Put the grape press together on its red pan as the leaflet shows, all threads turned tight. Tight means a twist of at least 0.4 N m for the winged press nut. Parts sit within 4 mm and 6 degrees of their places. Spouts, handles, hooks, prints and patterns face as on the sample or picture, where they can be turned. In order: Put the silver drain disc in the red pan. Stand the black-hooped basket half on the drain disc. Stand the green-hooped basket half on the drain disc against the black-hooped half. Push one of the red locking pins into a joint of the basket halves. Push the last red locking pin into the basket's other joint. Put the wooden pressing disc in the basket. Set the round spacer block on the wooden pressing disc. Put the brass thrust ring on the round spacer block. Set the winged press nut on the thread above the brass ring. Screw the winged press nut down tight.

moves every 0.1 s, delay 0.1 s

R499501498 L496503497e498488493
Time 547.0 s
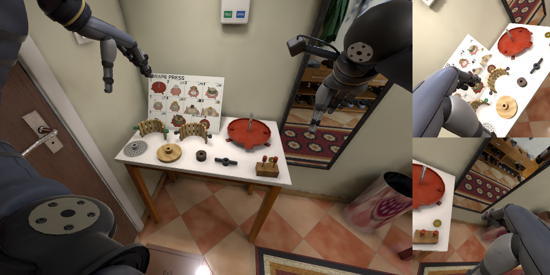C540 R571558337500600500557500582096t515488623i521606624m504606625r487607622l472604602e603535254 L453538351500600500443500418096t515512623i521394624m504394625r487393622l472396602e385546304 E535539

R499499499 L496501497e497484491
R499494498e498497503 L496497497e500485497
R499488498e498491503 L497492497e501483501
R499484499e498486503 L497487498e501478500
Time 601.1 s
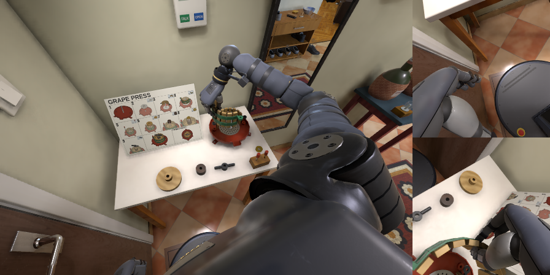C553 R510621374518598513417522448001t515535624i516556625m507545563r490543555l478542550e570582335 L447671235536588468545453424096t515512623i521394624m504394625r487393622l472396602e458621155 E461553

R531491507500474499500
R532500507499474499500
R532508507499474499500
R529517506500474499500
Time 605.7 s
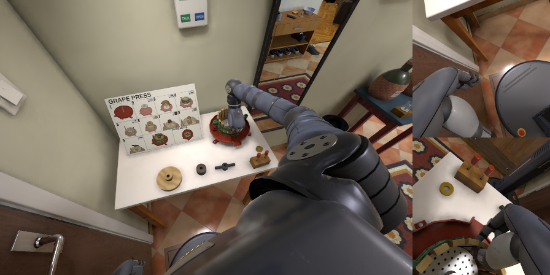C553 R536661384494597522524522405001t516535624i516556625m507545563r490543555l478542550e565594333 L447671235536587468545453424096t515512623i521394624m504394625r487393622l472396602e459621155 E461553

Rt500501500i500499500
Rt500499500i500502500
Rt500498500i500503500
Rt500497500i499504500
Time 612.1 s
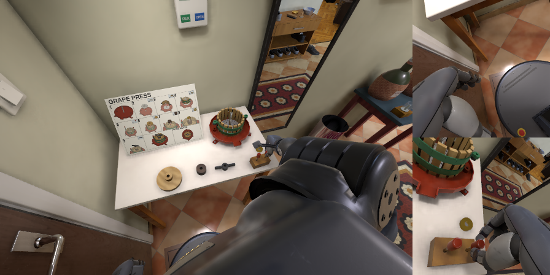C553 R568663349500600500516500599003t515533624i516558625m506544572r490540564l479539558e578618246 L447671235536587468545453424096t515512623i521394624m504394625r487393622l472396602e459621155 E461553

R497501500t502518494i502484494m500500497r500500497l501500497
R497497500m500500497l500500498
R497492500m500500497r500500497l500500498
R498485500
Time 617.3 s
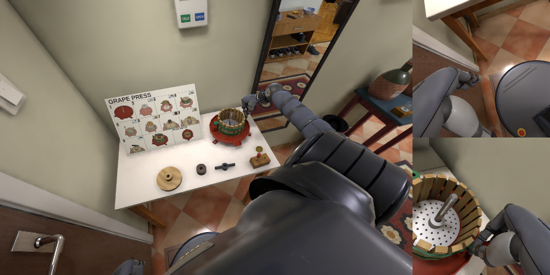C553 R551656406500600500443500582000t515539624i517551625m507543571r490540563l479539557e585600312 L447671235536587468545453424096t515512623i521394624m504394625r487393622l472396602e459621155 E461553

Rt500484501i498520500r500500502
Rr500500502l500500502
R497502499i500504500m499501502l500500501
hold
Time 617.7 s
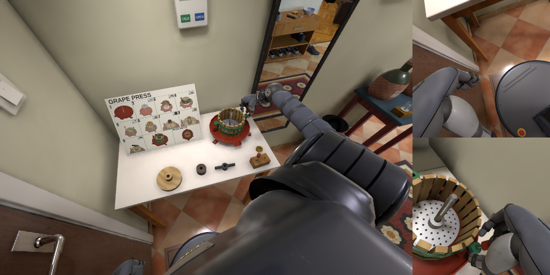C553 R551656406500600500443500582018t515523625i515571625m507543574r490540566l479539559e585600312 L447671235536587468545453424096t515512623i521394624m504394625r487393622l472396602e459621155 E461553

Rt500499500
hold
hold
R498500500500502500500
R498499500500504500500
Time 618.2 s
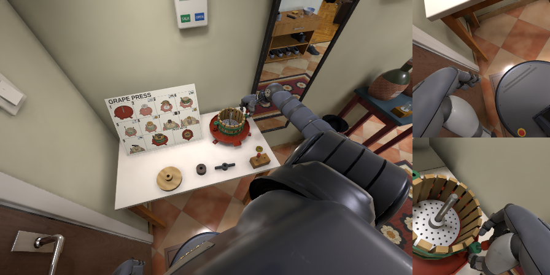C553 R551656406500600500444500583020t515522624i515572626m506544575r490540566l479539560e585600312 L447671235536587468545453424096t515512623i521394624m504394625r487393622l472396602e459621155 E461553

R498499500499504501500
R499498501498504502500m500500499
R501497502496505503500
R503495503495506504500
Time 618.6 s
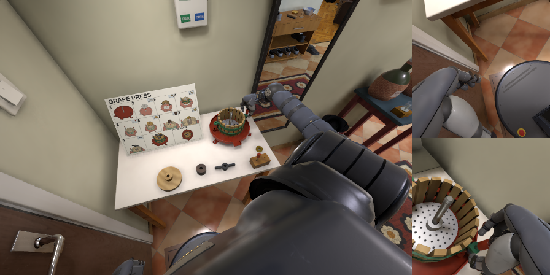C553 R551655407497600499449500586020t515522624i515572626m506544574r490540566l479539560e585600312 L447671235536587468545453424096t515512623i521394624m504394625r487393622l472396602e459621155 E461553

R502496503496505503500
R501498502498504502500
R499499500
hold
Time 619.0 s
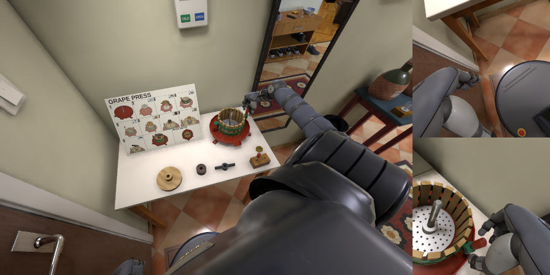C553 R553653408492600495455501589020t515522624i515572626m506544574r490540566l479539560e585599313 L447671235536587468545453424096t515512623i521394624m504394625r487393622l472396602e459621155 E461553

hold
hold
R498501502t500505500i500494500
R498501503
R498501502t500505500i500493500
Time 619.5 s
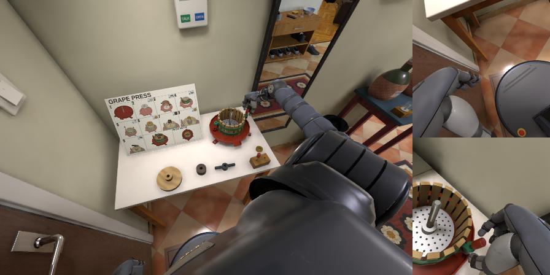C553 R553653408492600495455501589016t515525625i515569626m506544574r490540566l479539560e585599313 L447671235536587468545453424096t515512623i521394624m504394625r487393622l472396602e459621155 E461553

R498501502t500505500i500493500
Rt500504500i500493500
Rt500504500i500493500
Rt500505500i501493500
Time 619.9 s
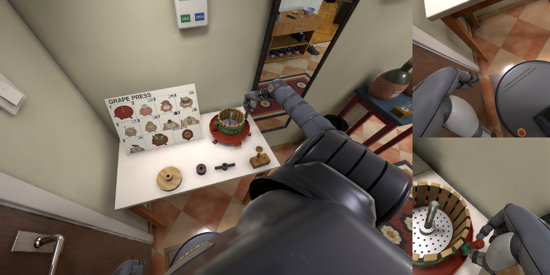C553 R553653409492600495455501589006t515531625i516561626m506544574r490540566l479539560e584599314 L447671235536587468545453424096t515512623i521394624m504394625r487393622l472396602e459621155 E461553

Rt500502500i500498499
Rt500506498i501492497r500500499l500500499
Rt501513496i502486495m501500497r500500497l500500498
Rt502518494i503482493l501500497
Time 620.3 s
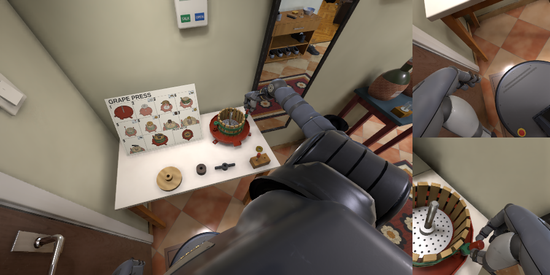C553 R553653409492600495455501589004t515531625i516558626m506544574r490540566l479539559e584599314 L447671235536587468545453424096t515512623i521394624m504394625r487393622l472396602e459621155 E461553

Rt502518494m500500497r500500497
Rt502519494i503482493m500500497r500500497l501501497
Rm500500497r500500497
Rm500500497r500500497l500500498
